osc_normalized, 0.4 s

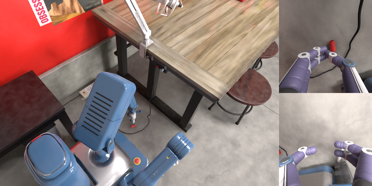R 446 -211 144, 4 13 -99, -36 -92 -14, 40, tips 0 -29 129, 12 28 130, -12 28 130. L 474 217 73, 1 0 -100, -50 -87 0, 0, tips 0 5 145, 12 -4 146, -12 -4 146. Camera -26 -311 1491, 43 40 -81, 71 -70 3

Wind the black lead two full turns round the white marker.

[-0.031, -0.065, -0.027, -0.022, 0.006, -0.014, 0.36, 0.000, 0.000, 0.000, 0.000, 0.000, 0.000, 0.000, 0.000, 0.000, 0.000, 0.000, 0.000, 0.000, 0.000, 0.000, 1.00, 0.000, 0.000, 0.000, 0.000, 0.000, 0.000, 0.000, 0.000, 0.000]
